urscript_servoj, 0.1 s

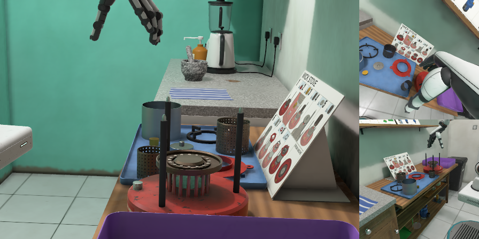R joints 5 -17 105 -13 64 -24, 538 -11 373, 0 0 -100, 100 0 0, 136, tips 21 -15 175, 30 148 177, 6 149 178, -18 150 173, -40 147 146. Torso joints 446. Camera 901 -1369 492, -15 96 -24, 99 16 3
servoj([0.0956, -0.2885, 1.8387, -0.2304, 1.1120, -0.4192])
rq_move(0)
set_thumb([0.021, -0.015, 0.175])
set_index([0.030, 0.148, 0.177])
set_middle([0.006, 0.149, 0.178])
set_ring([-0.018, 0.150, 0.173])
set_little([-0.040, 0.147, 0.146])
set_torso([0.446])

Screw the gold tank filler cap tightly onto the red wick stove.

servoj([0.0939, -0.2872, 1.8385, -0.2317, 1.1106, -0.4165])
set_middle([0.006, 0.148, 0.178])
